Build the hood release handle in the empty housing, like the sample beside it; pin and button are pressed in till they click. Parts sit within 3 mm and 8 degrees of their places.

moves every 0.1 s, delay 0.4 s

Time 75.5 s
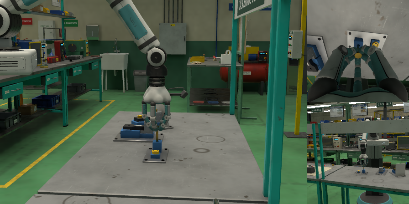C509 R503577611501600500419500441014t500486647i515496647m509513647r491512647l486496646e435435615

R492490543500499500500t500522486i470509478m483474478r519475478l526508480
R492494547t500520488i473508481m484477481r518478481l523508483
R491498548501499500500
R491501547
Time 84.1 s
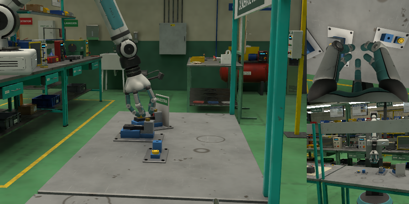C509 R490572634536593505430530435034t500475646i524492647m514520646r485521647l476492647e424422626

R493505450501502480500
R494507449501503480500
R497511453501504482500
R500518461501504485500
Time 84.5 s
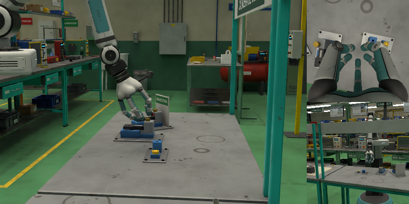C509 R489572621553585505437543435034t500475646i524492647m514520646r485521647l476492647e425423616

R502522470500503487500
R504523482500501490500
R505520492500500494500
R504514497500500497500
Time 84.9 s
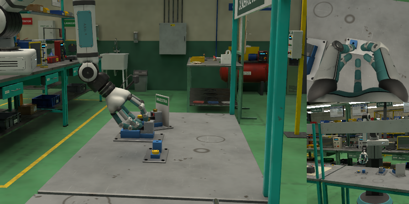C509 R488576599574567504449560439034t500475646i524492647m514520646r485521647l476492647e432435598

R502508499
R501503500
R500500501
hold
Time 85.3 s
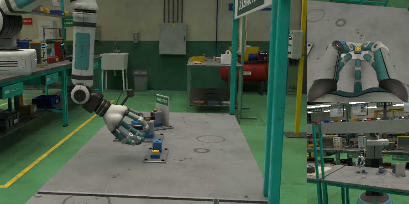C509 R490585593582557503456567440034t500475646i524492647m514520646r485521647l476492647e438449591

hold
hold
hold
hold
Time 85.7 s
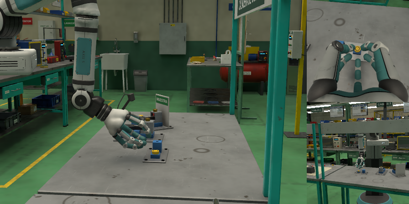C509 R491587593582557503456567440034t500475646i524492647m514520646r485521647l476492647e439450591

R499499501
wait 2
Rt500495500i505498500m501501500r502497500l499500499
Rt500485501i507498500r504494501
Rt500476504i514495504r508489493l499500500
Rt500476503i514495503r508489493
Rt500476501i515495503r508489492
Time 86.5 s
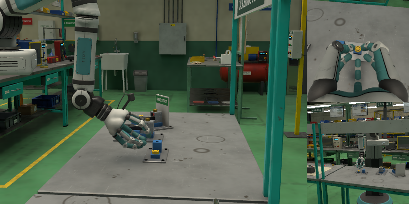C509 R491587593582557503456567440034t500475646i524492647m514520646r485521647l476492647e439450591

Rt500475499i515495502r507490492
Rt500476497i515495501r507490491
Rt500484497i514496500r507490491
Ri512496499r506491490
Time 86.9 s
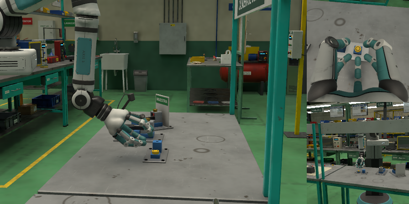C509 R491587593582557503456567440043t500449650i538487649m515521646r493510641l475492647e439450591

Ri511496498r506491489
Ri511496498r506492489
Ri511497497r505493489
R500500500i510497497r505493488
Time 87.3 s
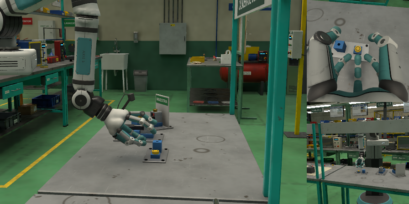C509 R491587593582557503456567440055t500422647i556482651m515521646r502498631l475492647e439450591

R503501500r505494488
R507504500r504495489
R513508501r502497491
R517512501r501498493
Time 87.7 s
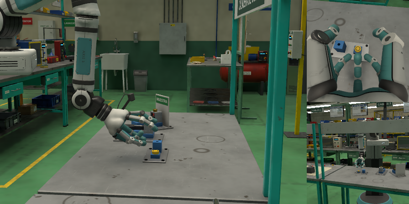C509 R491587593582557503456567440064t500421647i569478648m515521646r509488618l475492647e439450591

R517513501r500499494
R512514500r500500495
R506511500r500500495
R501507500r500501495
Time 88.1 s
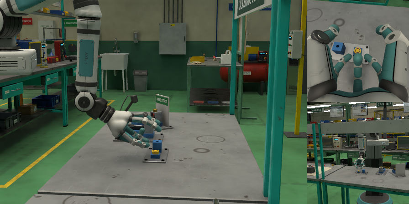C509 R496590593582557503456567440069t500421647i574476647m515521646r513482605l475492647e441454592

R499503500r500501495
Rr500501495
hold
hold
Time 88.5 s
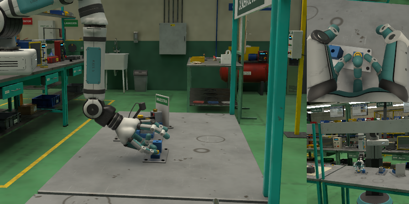C509 R501596593582557503456567440069t500421647i574476647m515521646r513482598l475492647e443459593

Rm496495501l507502500
hold
Rm496494500l506502500
hold
Rl503501499
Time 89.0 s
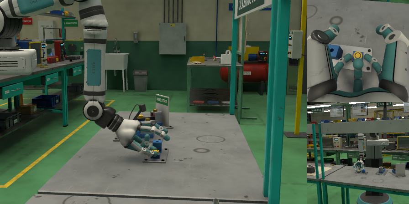C509 R501596593582557503456567440068t500421647i574476647m515521646r513483593l475492647e443459593

Rm497497498l504502498
Rm496496497l506503497
Rm495495496l506504497
Rm494495496l507505496
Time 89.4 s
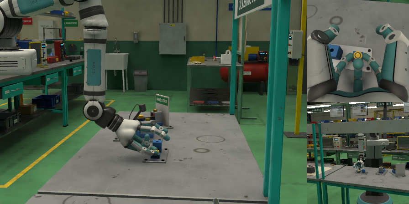C509 R501596593582557503456567440064t500421647i574476647m512516648r513483593l481493647e443459593

Rm494495496l508505496
hold
hold
R500494500
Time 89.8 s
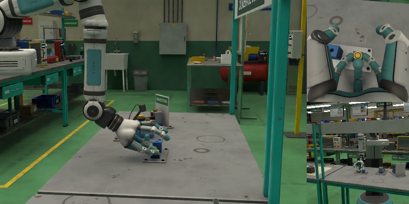C509 R501596593582557503456567440063t500421647i574476647m511515647r513483593l482494647e443459593

R499487500
R498478502
R497471506500499500500
R494469514500498500500
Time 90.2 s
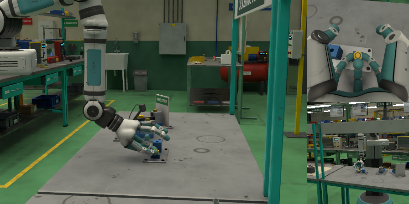C509 R501596593582557503456567440063t500421647i574476647m511515646r513483593l482494647e443458593

R491471523500498500500
R488477531500498499500
R485483538500497499500
R483488542500496500500
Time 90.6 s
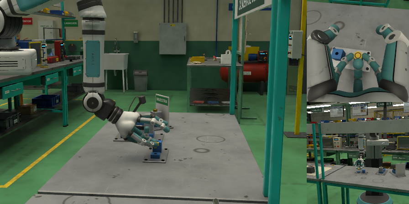C509 R500586595582557504457567439063t500421647i574476647m512515646r513483593l482494647e439447596

R482492545500496500500
R482496547500495500500
R481498549500495500500
R481499549500495500500
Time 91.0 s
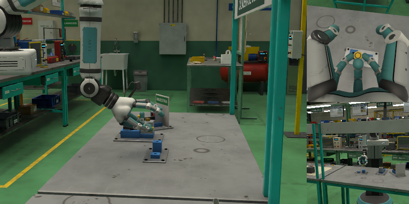C509 R494577610582556507460567438063t500421647i574476647m512515646r513483593l482494647e438439608

R480500548500496500500
R481501547501496500500
R481503546501496500500
R483504543500496500500
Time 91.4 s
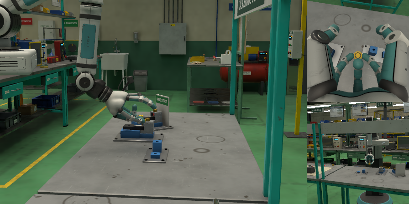C509 R485575634581557513464566434063t500421647i574476647m512515646r513483593l482494647e437438626

R485506539500497500500
R488510530
R491513520500498500500
R496511509
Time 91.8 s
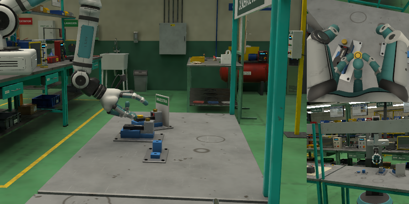C509 R478577652580557518468567433063t500421647i574476647m511515646r513483593l482494647e434440646

R498508501
R499504499
hold
hold
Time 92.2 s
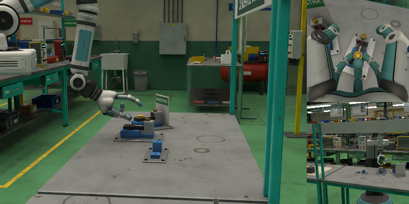C509 R473582665580557520470566432063t500421647i574476647m511515646r513483593l482494647e432445657

hold
hold
hold
hold
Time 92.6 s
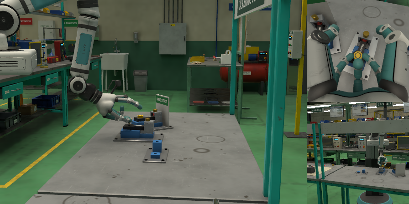C509 R473583665580557520470566432063t500421647i574476647m511515646r513483593l482494647e433446657

R500499498
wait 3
R499501498502501500500
R499503498504501501500
R499504498503500501500
R499504498
R499504499501500500500
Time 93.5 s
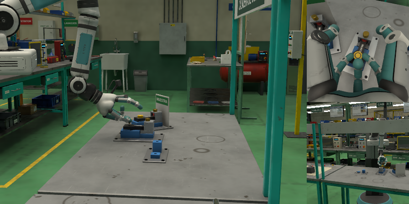C509 R474584665580557520469567433063t500421647i574476647m511515646r513483593l482494647e433447657

R499504499
hold
hold
R499499499
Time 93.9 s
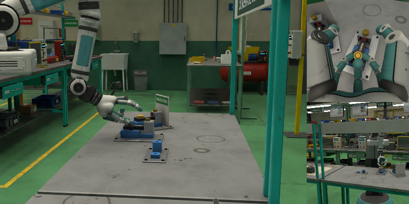C509 R474585664579557522469569435063t500421647i574476647m511515646r513483593l482494647e435449656

hold
Rm504506500l493498500
hold
Rm504505499
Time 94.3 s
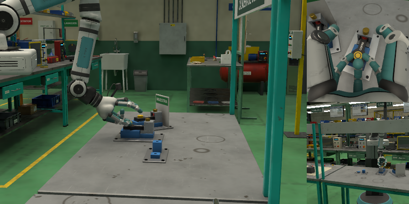C509 R474586664579557522468569435063t500421647i574476647m511515646r513483593l482494647e435450656

Rm503504500l495498500
Rm501502500l498499500
Rm500501501
hold
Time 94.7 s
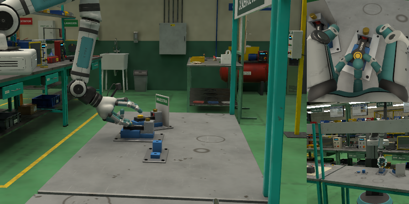C509 R473587664579557522468569435067t500421647i574476647m515520646r513483593l477492647e435450656

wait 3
R499496499
R499492499
R500491499502500503500
R500492499503500506500
R500492498505501509500
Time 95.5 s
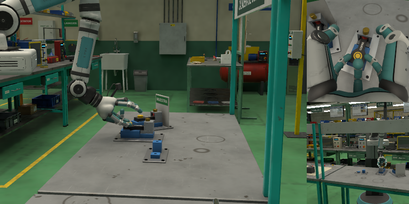C509 R473586664579557522468569435069t500421647i574476647m516522647r513483593l475491647e435449656

R500493498507501511500
R499494498506501511500
R499494498504501510500
R499495499503501508500
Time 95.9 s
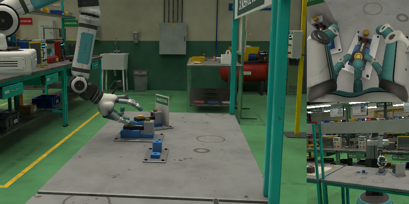C509 R474583665575562524462569438069t500421647i574476647m516522647r513483593l475491647e433442652

R499497499502500505500
hold
hold
Rt500499500r500500501
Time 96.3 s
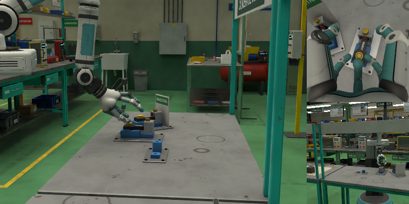C509 R473581664566570527452567443069t500421647i574476647m516522647r513483593l475491647e430435646

Rt500512505i495502503m500499502r500500510l500501502
Rt500540509i480509508m499498505r495508536l501504505
Rt500566503i464515509m500501508r487521551l498505508
Rt500580486i456518505m499499506r477535548l500506506
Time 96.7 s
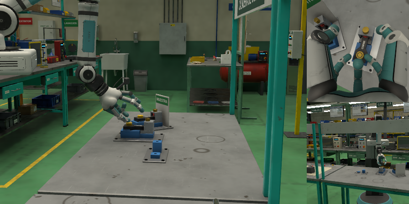C509 R473581664564572528450566444069t500421647i574476647m516522647r513483594l474491647e430434645

Rt500566475i467513501m497497502r483527526l502504502
Rt500537480r489516509l504503500
Rt500515489i497501500m498498500r496503502l502501500
Rt500503497i499500498m498498497r501496497l503500497
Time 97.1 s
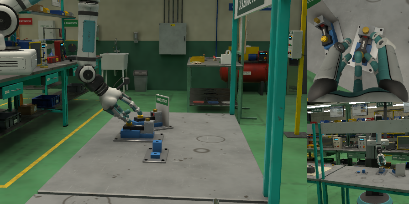C509 R473581664564572528450566444014t500486652i544489656m517523655r501502644l471496655e430434645

Rt500493505i495500487m498496486r499499487l506499486
Rt500488508i493499467m500498468r497501468l506496467
Rt500485510i501496459m504505460r493507460l496494460
Ri507495468m504508469r495508468l491494470
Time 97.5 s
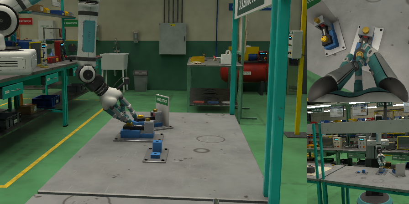C509 R473581664564572528450566444024t500520634i526496654m512518653r491516652l477499653e430434645

Rm502507483l491496485
Rt500492504r498504495
Ri502499498m501502498r499502498l497499498
Ri501500499
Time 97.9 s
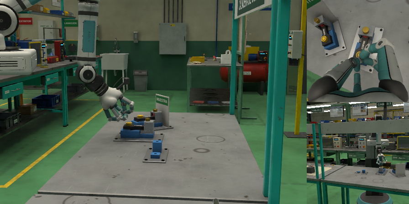C509 R473581664564572528450566444020t500508643i521493614m514518614r486518614l479494613e430434645

R499503499
R499506499
R499509499
R499510499
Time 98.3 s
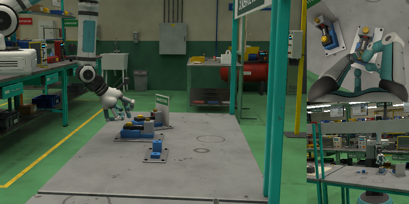C509 R473581664564572528450566444020t500500647i525492608m516522609r484522608l474492608e430434645

R500508499
R500506500
R500506499
R499507499
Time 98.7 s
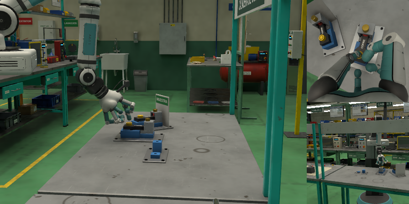C509 R473585665564572528450566444021t500500647i525492608m516522608r484522608l474492608e433438646

R500509499
R500510500t500502499
hold
R501509501499500502500t500504498
